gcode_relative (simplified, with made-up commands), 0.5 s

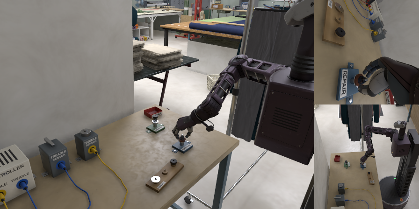R 452 -51 61, 23 -24 -94, 73 69 0, 28, tips 13 19 105, 20 60 105, 5 59 105, -9 34 55, -18 32 50. Base. Camera -49 740 667, 57 -69 -44, -76 -64 2

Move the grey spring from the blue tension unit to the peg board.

G91 G1 X0.5 Y0.3 Z-2.4 A0.0 B0.0 C0.0 S13.0
M100 (thumb) 0.0 8.2 0.0
M100 (index) 0.2 -6.7 0.2
M100 (middle) 0.0 -9.3 0.1
